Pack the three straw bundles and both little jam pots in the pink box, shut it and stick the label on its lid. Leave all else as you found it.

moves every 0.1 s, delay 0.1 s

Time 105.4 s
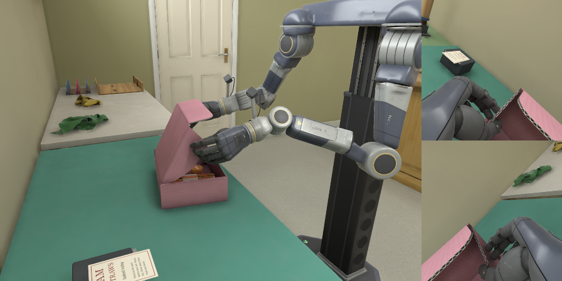C521 R477575499440534428423500564019t517527624i520564627m504557626r488550622l472552610e561573587 L489575442411535530532500595007t516464623i522442627m505444626r488451621l472448610e616586441

L500499508500494501500
hold
hold
hold
R510509496 L507508508
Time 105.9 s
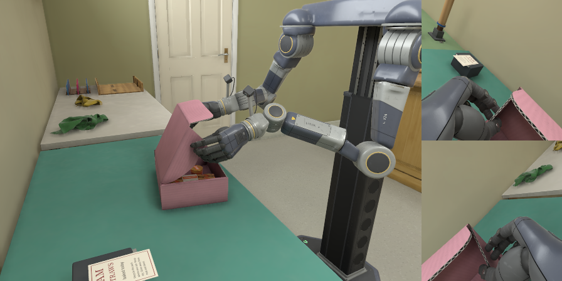C521 R477575499440534428423500564019t517527624i520564627m504556626r488550622l472552610e561573587 L489575443409535520522500598005t516463623i522442626m505445625r488451621l472448610e613586441

R517519499e509497510 L514517509t498494498i498514494
R517523504 L516521506
R512520508 L514519503
R504507504 L505508501t504492498i499515494m500506497
R498494499t501506499i500491498m500497499 L497496501t505492498i499513495
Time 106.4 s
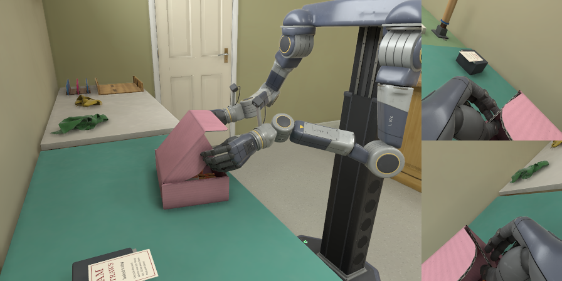C521 R483583502441534427422500562015t514527624i521561626m504555626r488550622l472552610e566572592 L496583443408534521523501597003t512464623i521445625m505447624r488451621l472448610e622588446

R497493497t501507498m500497498 L496495501
Rt501508498i500491497 Lm500504498
Rt500509498i500490497m500496498
Ri500489496
Rt500509498m500495498 Lt505492498
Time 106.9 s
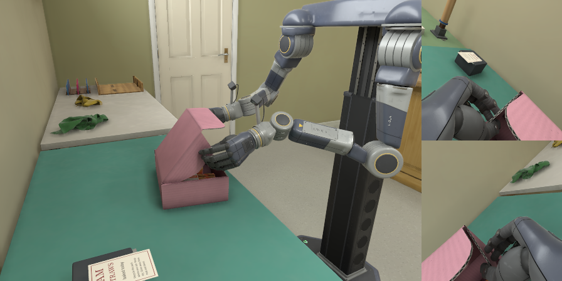C521 R481582502442534427422500562013t516530623i521560626m504555625r488550622l472552610e565571592 L494581443409534521523501597003t513464623i522445625m505447624r488451621l472448610e621588445

Rt500510497i499488496m501495498
Li498513495
Rt500505499i499494498m500497499 Lt502496499i499507498m500502499
Rt500499500i501500500m499500500 Lt499500500i501500500m500501500
Rt500498500i500502500m500501500r500502500l500502500 Lt500502500i500499500m500498500r500498500l500498500
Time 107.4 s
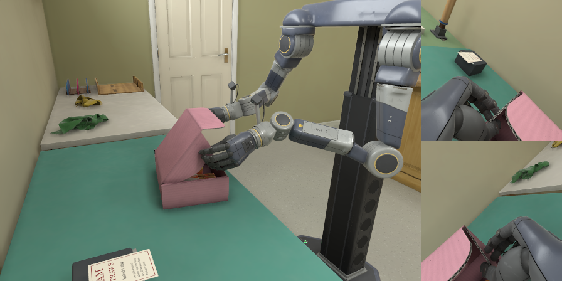C521 R481582502441535427422500562012t516530623i521561626m504555625r488550622l472552610e565571592 L495581443408534522523501597004t514465623i522445626m505447624r488451621l472448610e621588445

Rt500498500m500502500 Lt500503500i500498499m500497500r500497500l500497500
Rm500501500 Lt500504500i500497500m500496500r500495500l500495500
Lt500508500i500490499m500489500r500493499l499490500
Rt500501500 Lt501516501i499485499m500481500r500475501l499479500
Rt500503500 Lt501523501i499477499m500479501r499471501l500474500
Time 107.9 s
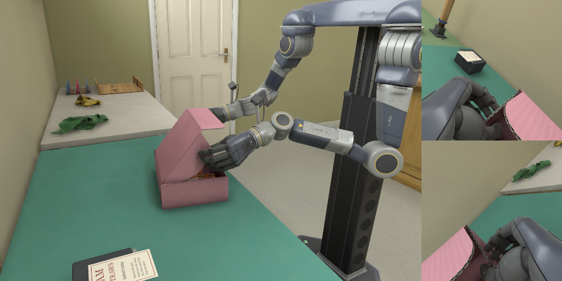C521 R482582501442534426421500561017t516528623i521564627m503557626r488552622l472554610e565571592 L494581444409535523524500597020t513472623i522436625m504438624r488444620l472439610e621588445

Rt500504500i501499499 Lt501520501i499476500m500484501r500476501l499477500
Ri501500500 Lt501511500i499484500m500487500r500487500l501488500
Ri500502500m500502500r500503500l500503500 Li499495500r500493500l502496499
Li500501500l502497499
hold
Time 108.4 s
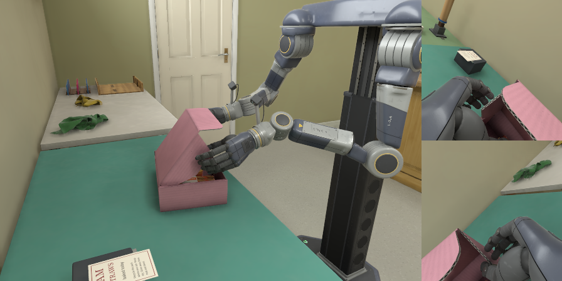C521 R482581501443534426421500561014t516532623i522563626m503558625r488553622l472556610e565571592 L494581444409535523524500597066t515493624i521411625m504414625r488413622l472413610e621588445

Rt499500500i500501500
Li500501500
hold
R506499502 L506499500
R514497506t499501500 L515497500
R520495511t500501500 L523495498
R523493516e508483521 L528494494
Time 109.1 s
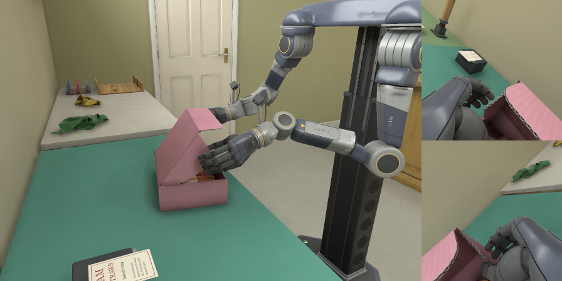C521 R484581502442534426421500561015t515532623i521565626m503559626r488555622l472557610e566570594 L497581444409535523524500597066t515494624i521412625m504413625r488412622l473410609e624588447

R521491522i500499500m500504500r500506500l500505500e501471529 L529491487
R516489530t500499501m501504500r500508500l500508500e504463533 L529488478
R504491527503498499500i500498500e503465527 L524481476499502498500
R488496514507495496500e491474516 L518471481497506496500
R473499502511495493500i500499499e470482504 L509464490494510493500
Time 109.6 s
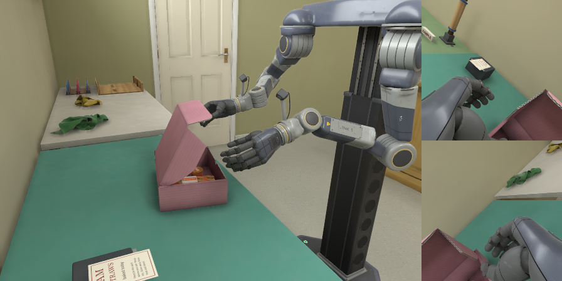C521 R492577516443536426421500561017t515531624i521563626m504562625r488562622l472564610e569555609 L512574436410536524525501597066t515494624i521412625m504413625r488412622l473410609e637587457

R461499496514498492500e449483495 L500463501492513491500
R455500493515498493500e440476490 L495464510492514491500
R454500491514494493500e442464489 L493466514491514492500
R455500489513490494500e449457488 L490467518490514492500
R457504487511487495500e456456484 L488468521489513492500
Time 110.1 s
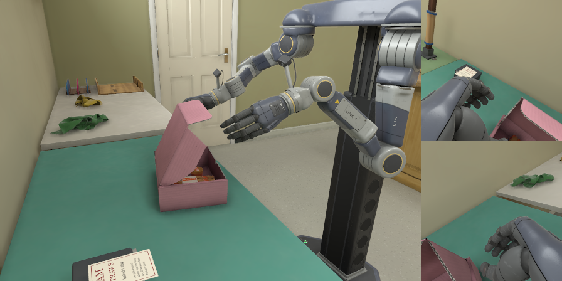C521 R471578514456561434415496553017t515531624i521562625m504563626r488563622l472565610e543540606 L512556437423553537547508588066t515494624i521412625m504413625r488412622l473410609e620588444

R459510485509486495500 L485471526488511492500e442475465
R462514483508485495500 L481474532488510491500e440469473
R467517483508484496500 L478477536488510491500e440464485
R473519484508484497500 L477481540487510491500e445462496
R478520485508484498500 L480486540487509491500e453464503
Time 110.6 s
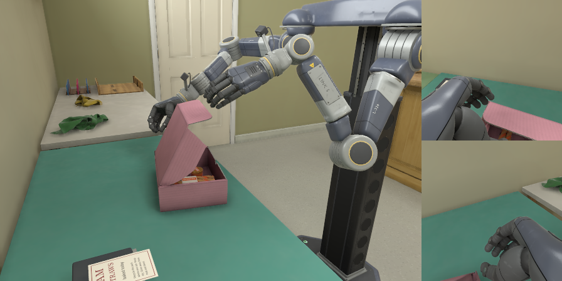C521 R449584504481575437403497526017t515531624i521562625m504563626r488563622l472565610e522519593 L503541453443573537567516572066t515494624i521412625m504413625r488412622l473410609e588573428

R481520486507484498500 L484490537488509491500
R485517487506486499500 L489493530490509491500
R489512489505489500500 L493496521492508493500
R492509491504490500500 L496498515494507495500
R494509490504490500500e492499467 L497499514494506495500
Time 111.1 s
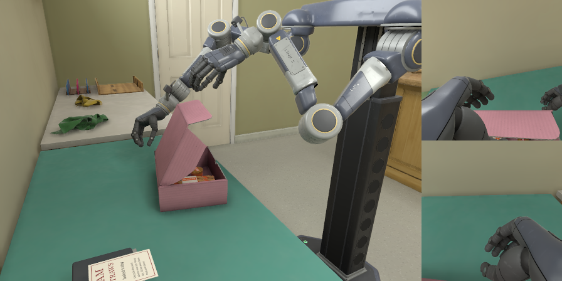C521 R439594496500583444400498498017t515531624i521562625m504563626r488563622l472565610e509504568 L494538471463588528581517556066t515494624i521412625m504413625r488412622l473410609e568556432

R495513487505488500500e493515476 L495500515492508492500
R497520485506485500500e493525477 L493502517490510490500
R504519485506486500500e496522484 L493503515490510490500
R511516487504489500500e499515490 L493505511489510490500
R509508492e499508493 L494508509489510490500e494489504
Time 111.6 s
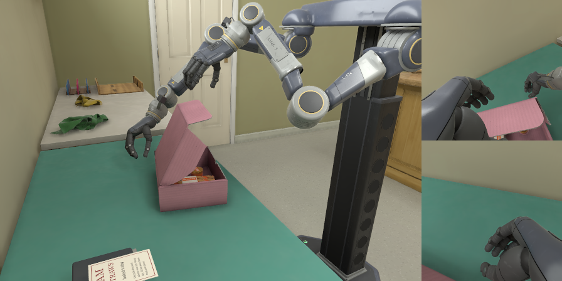C521 R438603490513587453404500473017t515531624i521562625m504563626r488563622l472565610e506510555 L491539479482597517591510540066t515494624i521412625m504413625r488412622l473410609e561546437

R505501497501499501500e500503496 L494512508489509491500e492485508
L494519506491507492500
R501498500500500500500 L496523503493505495500
L499516501
L501504499
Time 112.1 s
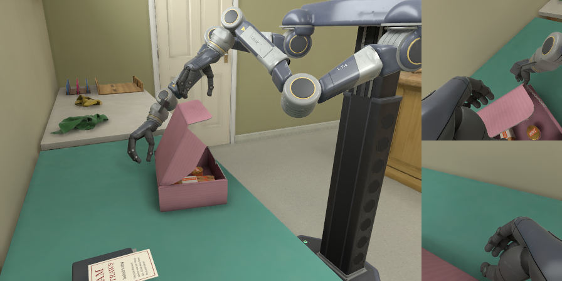C521 R440605488515588455405500468017t515531624i521562625m504563626r488563622l472565610e506511554 L488548483500600500597500524066t515494624i521412625m504413625r488412622l473410609e557541440

L502499499500500500500
L502499499
R501499500
R499498502t500496500i500504500m500504500r500504500l501504499 L503499498501499500500t500495500i500506500m500504500r500504500l500503500
R493494510t500487500i500513500m500512500r500513500l500512500 L509494493506496502500t500494500m500505500r500510500l500510500
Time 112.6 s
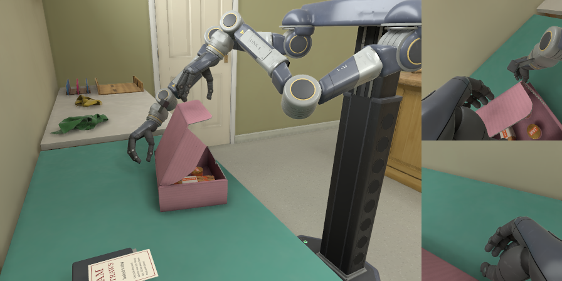C521 R440605488515588455405500468017t515531624i521562625m504563626r488563622l472565610e506511554 L488549483500600500597500523066t515494624i521412625m504413625r488412622l473410609e558541441

R485487520499501500500t500486500i500514500m500514500r500513500l500512500e501503509 L516488486511493505500t500494500i500506500m500505500r500505500l500504500
R483479530497504500500r500510500l500510500e503499519 L519486481513492508500t500495500i500506500m500505500r500505500l500504500
R486475537494508499500e505493525 L520487479513492510500t500495500m500505500l500503500
R494471538491510498500e507487530 L519489478513492510500t500497500i500501500m499500500
R503471536489511498500e512485537 L517491477513493510500t500491499i500504500m500502500
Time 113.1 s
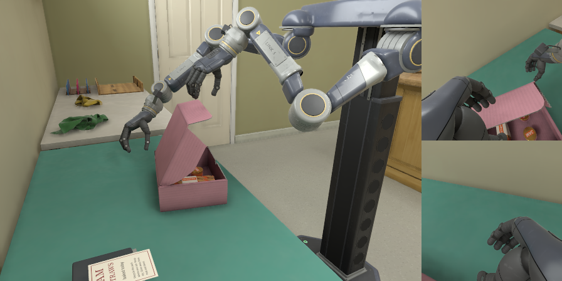C521 R432597500513586450403500474045t515517624i521577625m504577626r488577622l472579609e507509562 L495544476487598518593506535049t515486624i521422625m504421625r488421622l473419609e563550434

R512473534489512499500e518489546 L514496474512493510500t500499500i500501500m500501500
R519474532488512499500e524491549 L512500471512492510500t500494500i500504500m500503500
R527478527488512499500e530495550 L510503469513492509500t500503500i500498500m500501500
R532482522489513500500 L508505468513492509500t500503500
R534485515491514501500 L507506468513491509500
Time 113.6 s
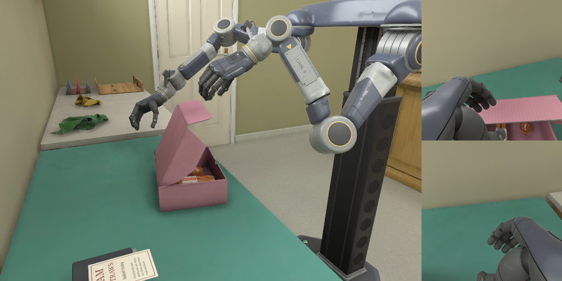C521 R439583518501573431400499497046t515517624i521577625m504578626r488578622l472580609e519503588 L501542462465586537585513551041t515480624i521425625m504423625r488422622l473420609e578565427

R534489509492514501500 L507508468513491508500
R532492504493515501500 L507512469513491508500
R530493501494515501500 L507515470513490508500
R529493499495515501500e530540516 L506517472513490508500
R528493498495516501500 L506520474512490508500
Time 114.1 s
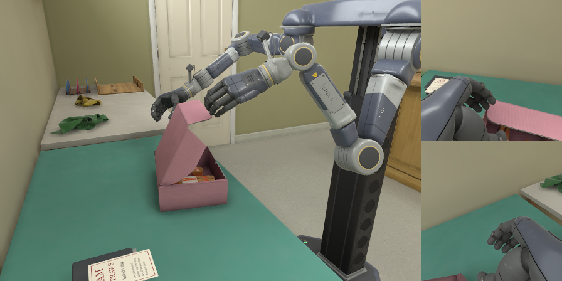C521 R455576523479562424404499526046t515517624i521577625m504578626r488578622l472580609e540518610 L503547445445568548572511568046t515483624i521422625m504423625r488422622l473420609e598579430

R529493496495516502500 L506525476512489508500
R530494495495516503500 L504527479512489508500
R533494495494515504500e527548491 L502529482511489509500
R536493493493514505500 L499531485510489509500
R539492488491510506500e530540487 L494530491508491508500
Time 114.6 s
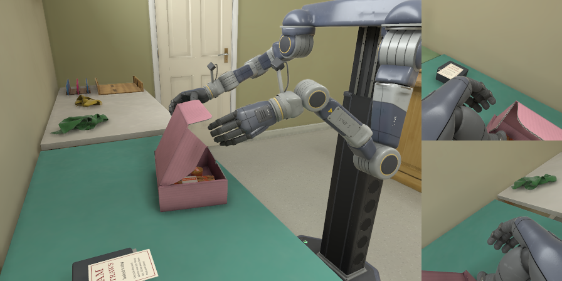C521 R471572522453552429416499554046t515517624i521577625m504578626r488578622l472580609e556544611 L505560433425546548556504583046t515483624i521422625m504423625r488422622l473420609e618587443

R538493482489505507500e529532487 L489525498506494506500
R521498477491501506500e515527484 L492513500503497503500
R503504475494498504500e499522482 L498503500501499501500
R498505483e495511489 L500500500
hold
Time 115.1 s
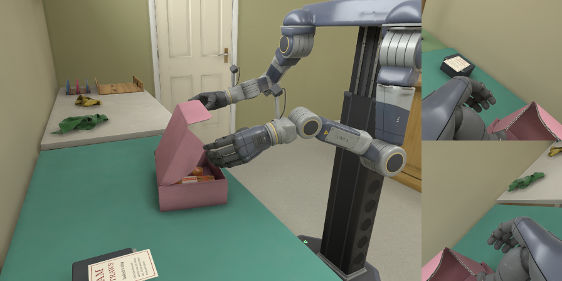C521 R483569512442535426422500562046t515517624i521577625m504578626r488578622l472580609e567562602 L501570430417534544547500588046t515483624i521422625m504423625r488422622l473420609e624588448

R501500500
hold
hold
hold
L500499499
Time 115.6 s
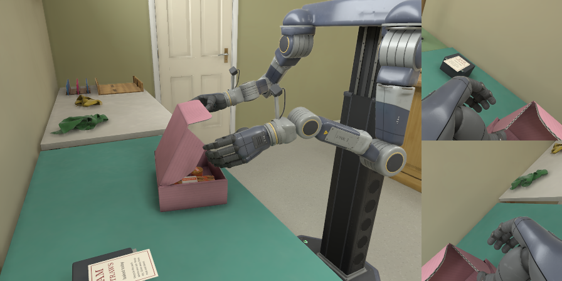C521 R483570511442534426421500561046t515517624i521577625m504578626r488578622l472580609e566563601 L501570430417534544547500588046t515483624i521422625m504423625r488422622l473420609e624588449

R501499499
R501499500500500501500 L501499499
R501499500
hold
hold
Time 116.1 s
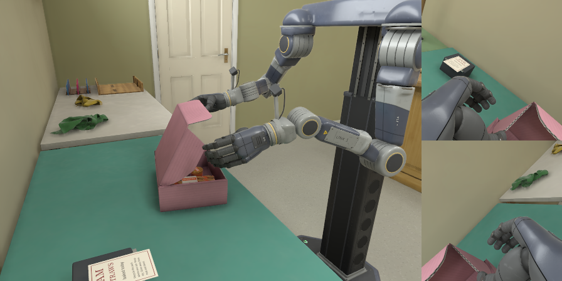C521 R483570511442534426421500561046t515517624i521577625m504578626r488578622l472580609e566563601 L500570430417535544547500588046t515483624i521422625m504423625r488422622l473420609e624588448

R495502491500502500500t500506500i500496500m500495500r500495500l500496500 L493503505500498500500t500496500i500504500m500504500r500505500l500505500
R490505483500503500500 L484506510500496500500
R488507482500502500500t500506500i500496500m500494500r500495500l500496500 L482507510t500496500i500504500m500505500r500506500l500505500
R489507485t500505500i500496500m500494500r500494500l500496500 L484506508t500497500i500504500m500504500r500506500l500505500
R490506487t500504500i500496500m500494500r500494500l500496500e489508485 L486505508t500497500m500504500r500506500l500505500
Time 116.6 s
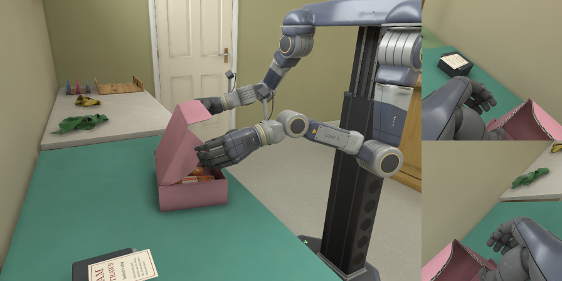C521 R478573504440534428423500564034t515523624i521573625m504571626r488572622l472576609e562569594 L493573433416535541544500590037t515479624i521427625m504428625r488428622l473426609e620588446

R491505488t500504500i500496500m500494500r500494500l500496500e489507487 L488504508t500497500i500503500m500504500r500506500l500505500
R495502493t500504500i500496500m500494500r500494500l500495500e493504491 L493503504500499500500t500497500i500503500m500504500r500506500l500505500
R500500498t500504500i500496500m500494500r500494500l500495500 Lt500497500i500503500m500504500r500506500l500505500
Rt500505500i500496501m500494500r500494500l500495500 Lt500497500i500503500m500504500r500506500l500505500
R502499500t500505500i500496501m500494500r500494500l500494500 L502499500t500496500i500503500m500504500r500506500l500505500
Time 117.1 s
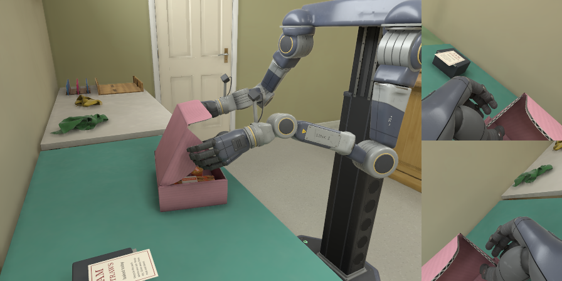C521 R475575500440534428423500564020t515529625i521566625m504562626r488562622l472568609e559572589 L489575436416535541543500590027t515475624i521432625m504434625r488438622l472434609e616587445

Rt500505500i500495500m500494500r500494500l500494500 Li500503500m500504500r500506500l500505500
Rt500505500i500493500m500494500r500494500l500494500 Lt500496500i500503500m500504500r500506499l500505500
Rt500503500i500493500m500494500r500494500l500494500 Lt500496500i500503500m500505500r500506499l500505500
Rt499500500i500493500m500499499l501494500 Lt499496500i500503500m500505500r500505500l500505500
Ri500492499r500497499l501494500 Lt499496500i500503500m500505500l500505500
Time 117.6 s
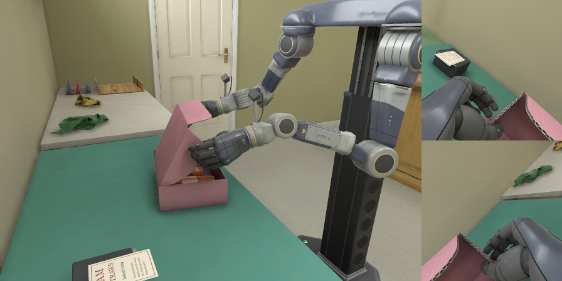C521 R475574500440534428423500564009t515533625i521558626m504556627r487553622l472558610e559572589 L489575436416535541543500590015t516469624i521437625m504441625r488447621l472443609e616587445

R501499499500501500500t500506498i499497498m500496498r500496499l500493500 L501500501t500496500i500504500m500505500
R501498495500503500500t501512497i499496498m500494499 L499499505500497500500t500501500m500505500
R501497490500506500500t501516495i499494497m500494498 L498498509500494500500i500504500m499500500
R502497487500507500500t501513496i500493497 L497498511500493500500i500504500m500500499
R504498487500506500500t501510497i500492497r501497499 L497499512501493501500t500498500i500499500m500502499
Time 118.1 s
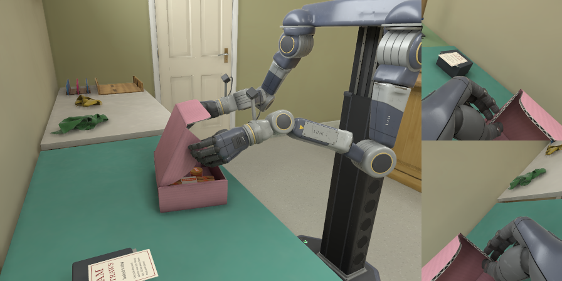C521 R474574499434534433428500570004t515537624i521557626m504555626r487550622l472551610e558575584 L488574437413535535537500593012t516470624i521441625m504444626r488449622l472447609e615587445

R504499490499503500500 L499499510501496501500t500493499i500502499m500504499
Rt500508498i499491497m501493497 Lt499491498i500504498m500505498
L500499505500501500500t499491498
Lt499491498m501507498
R503499496499498500500 Li500507498m501507497
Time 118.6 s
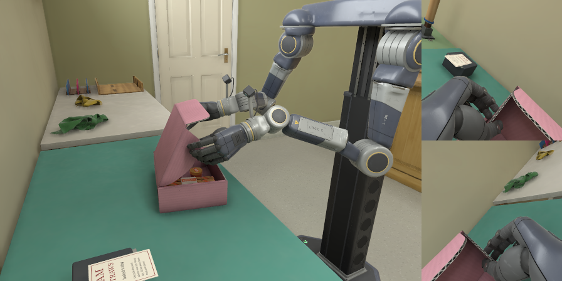C521 R474574497430535437433499574004t516537624i521557626m504555626r488550622l472551610e558578577 L487574439411535529531500595011t516466624i521439625m503442626r488449622l472447609e614587446

Lt500492497i500508498
hold
R503499495
R504500493 L500500506m501509497
R506501492 L502502507
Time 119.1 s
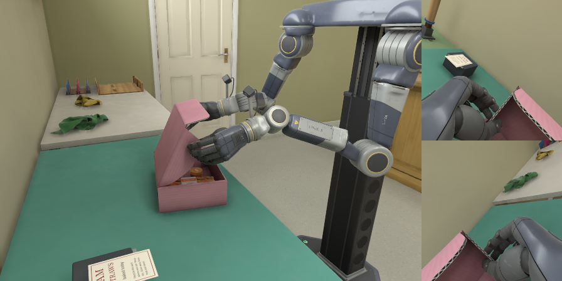C521 R474574497430535437433499574005t516537624i521558626m504556626r488549622l472551610e559579576 L487574438411535528530500595008t517463623i521439626m504442626r488449622l472447609e614587446

R509504493 L505505507
R510507495 L506507507
R512509496 L508510508
R512511497i500491497m500491496 L509511507
R511512498m500489495r500497498 L509512504
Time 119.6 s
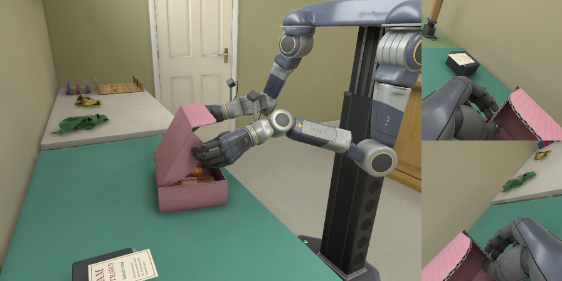C521 R478577497430534438433499575006t514536624i521558626m504556627r488550622l472550610e561579577 L491577439410534528530501595009t515464623i522439626m504442627r488449622l472447609e618588448

R509512500 L508512501t503494499m500510496
R507511501 L507511500
R505509501t505509498m501491496 L505509499
R504506499 L503505500
Rt507510497 Lt505493498m500507496
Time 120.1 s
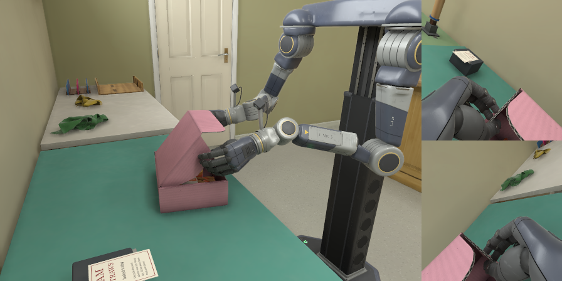C521 R481582499430533437433499574005t512536624i522556625m503554626r487550622l472550610e562577581 L494582438411534529531501595006t514464623i522442625m504444626r488449622l472447609e623588450

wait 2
Lt503496499i499503499m500504498
Lt500499500i500501500m500501500
Lt499502500i500499500m500499500r500499500l500499500
Lt500503500i500498500m500497500r500497500l500497500
Lt500504500i500497500m500496500r500496500l500495500
Lt500507501i500494500m500492500r500492500l499492500
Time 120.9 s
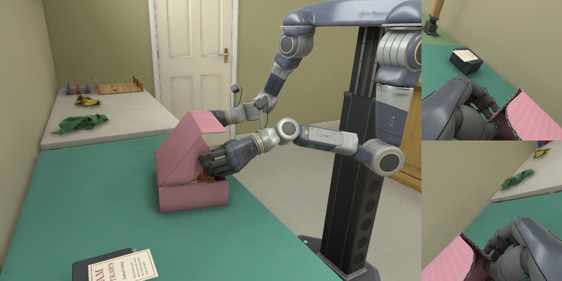C521 R481582499430533437433499574004t513536624i522556625m503554626r487549621l472550610e562577582 L495582438411534530532501595010t515466623i522440625m503442626r488447622l472445609e624588450

Lt500515501i500484500m501488499r500482500l499481500
Lt500522501i500475499m501478499r500472500l500476500
Rt507511497i498494498m501491495 Lt500521500i499474499r500477500l501478500
Li499488500m500485500l501485499
Li500498501r500492499l501493499
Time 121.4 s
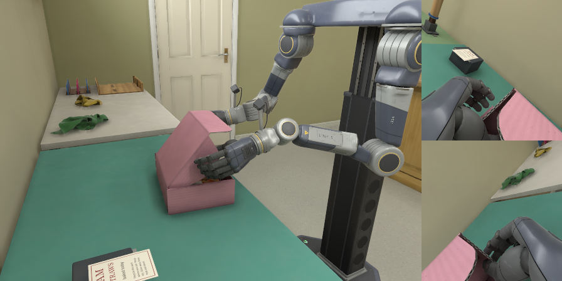C521 R481582498431533436432499573002t514537624i521554625m503552625r487549621l472550610e562577582 L494582439411535530532500595061t514490624i521411625m504418625r488418622l472415610e623588450

Li500503501l501497500
Lr500497500
hold
L506500500
L517501501
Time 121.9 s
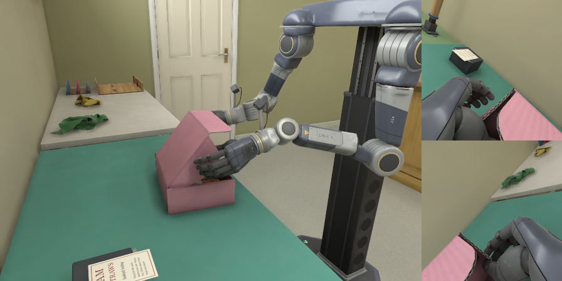C521 R481582498431534436432500573002t515536624i521554625m504552625r487548621l472550610e562577582 L495582439411534530532500595066t514494624i521412626m504413625r488412622l473411609e623588450

Ri500497499 L526501499
L529500492
L526498482
L520494470
L514485464500501499500
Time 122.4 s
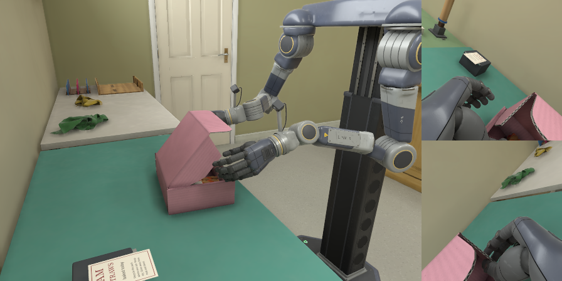C521 R481582498431534436432500573002t515537624i521554625m504552625r487548621l472550610e562577582 L508582433411535530532500595066t514494624i521413626m504413625r488412622l473411609e635588455

L508468470498503498500
L500456482496507496500
L492459496494511493500
L486466506492513491500
L484473513490513491500
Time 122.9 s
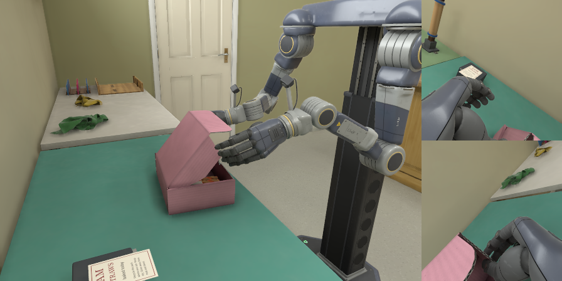C521 R481582498431534436432500573002t515537624i521554625m504552625r487548621l472550610e562577582 L508564423419544538544503590066t514494624i521413626m504413625r488412622l473411609e625588451

Rt504509498m501494497 L483478518490513491500
L482482522490513491500
L483483525489512492500
L484485529488510492500e465485484
L486487532487509491500
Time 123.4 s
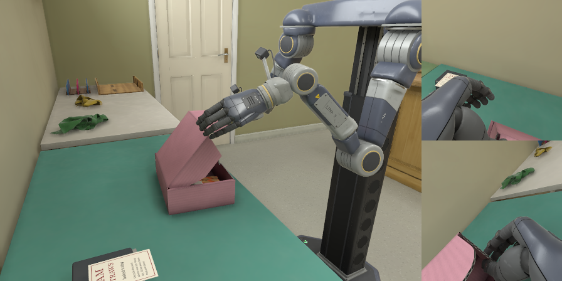C521 R481582498431534436432500573002t516537624i521554625m504552625r487548621l472550610e562577582 L499554435438565544565511575066t514494624i521413626m504413625r488412622l473411609e602583440

L488490534487509491500
L490492535487509491500
L492494534487509491500
L493497532488509491500
L495498530489510491500
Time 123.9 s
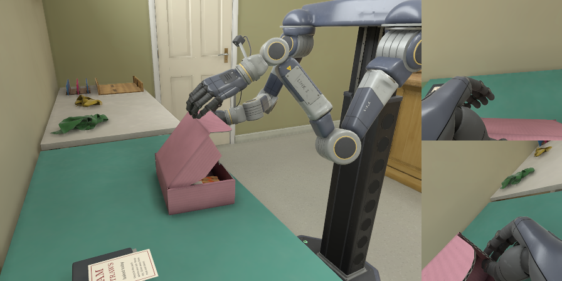C521 R481582498431534436432500573002t516537624i521554625m504552625r487548621l472550610e562577582 L493551453459585534579514559066t514494624i521413626m504413625r488412622l473411609e584573436

L496499528488511491500
L496499525488511491500
L497500524489511490500
L498500522489510490500
L498501520488510491500
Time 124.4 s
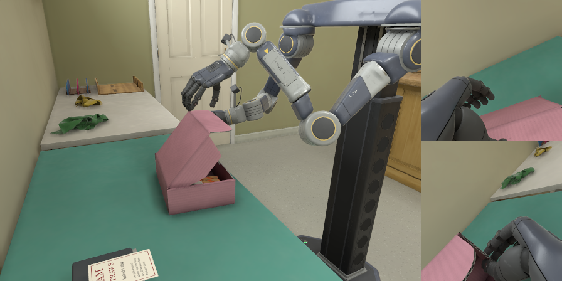C521 R481582498431534436432500573002t516537624i521554625m504552625r487548621l472550610e562577582 L491551467482596520592509539066t514494624i521413626m504413625r488412622l473411609e571562439

L497503520488510492500
L498507518489509492500
L499514514491508494500
L500517509493506496500
L501510504
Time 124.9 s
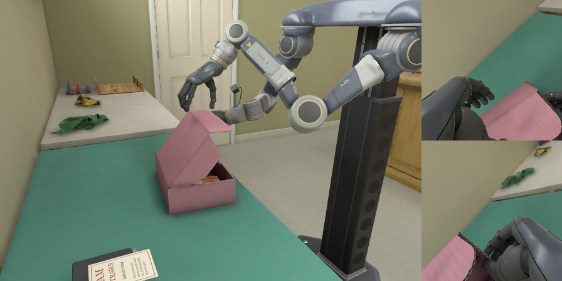C521 R481582498431534436432500573002t516537624i521554625m504552625r487548621l472550610e562577582 L490556476499600501598501522066t514494624i521413626m504413625r488412622l473411609e564554443

hold
L501499499
hold
Rt502509497i500497499r501498499 L502503499501498498500
L504511500502494494500
L504517500502493492500
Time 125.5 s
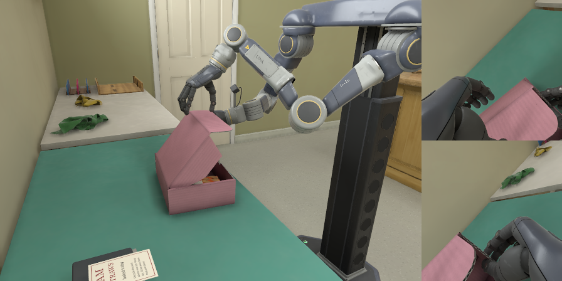C521 R481582498431534436432500573002t516537624i521554625m504552625r487548621l472550610e562577582 L490559477501600500598499522066t514494624i521413626m504413625r488412622l473411609e564554444

L503517500501495494500
L503513500501498497500
L502506499
Lt501500501
hold
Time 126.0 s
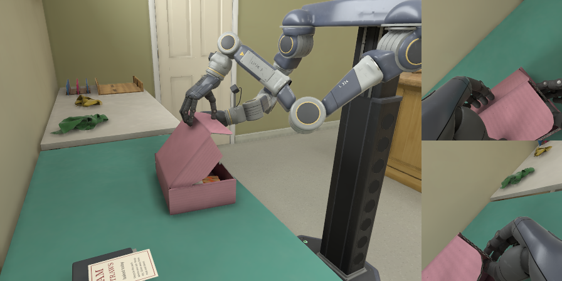C521 R481582498431534436432500573001t515537624i521554625m504552625r488548621l472550610e562577582 L491566477510599503595489529066t514494624i521413626m504413625r488412622l473411609e564556446

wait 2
Rt502504499i500499500m500497498r500499499
Rt501500500i500499500m500499500r500499500 L502500500
Rt500499500i500501500m500502500r500502500l500502500
Rt500498500i500503500m500503500r500503500l500503500
Rt500497500i500505500m500504500r500504500l500505500 Lt500501500
Rt500492500i500509500m500511500r500507500l499510500 Lt500496500i500502500m500501500
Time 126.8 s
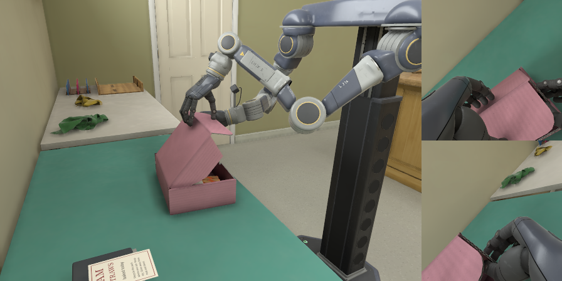C521 R481582498431534436432500573005t515535624i521556625m504554625r488550621l472552609e562577582 L491566477510599503595489529066t515493625i521413626m504413625r488412622l473411609e565556446

Rt500492500i500510500m500512500r500512500l500515500 Lt500492500i500505500m500503500
Rt500495500 Lt501490500i500505500
Rr500510501l501508500 Lt500494500i500503500m500503500r500507500l500506500
Lr500508500l500507500
Lt500498500r500507500l500506500
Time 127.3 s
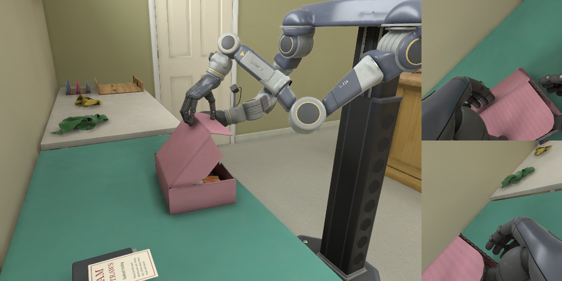C521 R481582498432534436432500573025t515527624i521567625m504567625r488564621l472568610e562577582 L491566477510599503595489529061t515490625i521415626m504414625r488414622l473413610e565556446

Lt500499500i500502500
R507501502 Lt500499500i500501500
R518502506 Lt500500499m500501500
R525502511
R525502516
